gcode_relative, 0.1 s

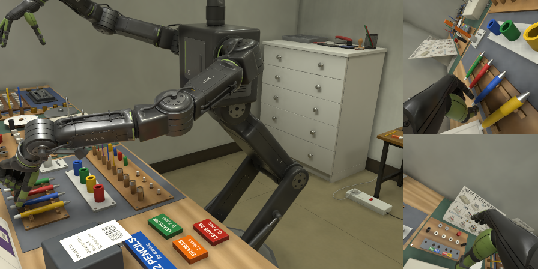R 606 -232 356, 0 0 -100, 100 0 0, 96, tips 15 -12 123, 21 106 124, 4 106 125, -13 107 122, -28 104 102. L 683 218 32, 37 4 -93, -14 99 -1, 8, tips 15 -30 124, 15 -62 126, 6 -44 74, -10 -40 66, -21 -39 60. Base. Camera 629 1128 505, -41 -84 -36, -90 44 0

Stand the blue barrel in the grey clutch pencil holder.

T2 G91 G1 X0.0 Y-0.4 Z-3.4 A0.0 B0.0 C0.0 S1.6
T2 M100 (thumb) 0.0 -1.3 0.0
T2 M100 (index) 0.2 2.3 0.0
